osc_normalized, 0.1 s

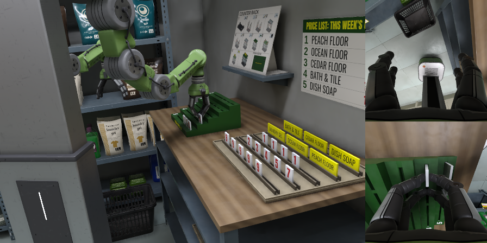R 499 -384 88, -2 3 -100, -43 90 4, 1, tips 18 -6 146, 18 11 147, -18 7 146, -18 -4 146. L 639 102 167, 0 0 -100, 0 -100 0, 126, tips 18 74 147, 18 -74 147, -18 -74 147, -18 74 147. Base. Camera -852 -596 503, 93 20 -31, 18 -98 -9

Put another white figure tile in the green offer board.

[0.001, 0.000, 0.003, 0.000, 0.000, 0.000, 1.00, 0.000, -0.042, 0.023, 0.000, 0.073, 0.033, 0.000, 0.060, 0.030, 0.000, -0.061, 0.034, 0.000, 0.000, 0.000, 0.000, 0.000, 0.000, -1.00, 0.000, 0.000, 0.000, 0.000, 0.000, 0.000, 0.000, 0.000, 0.000, 0.000, 0.000, 0.000, 0.000, 0.000, 0.000]
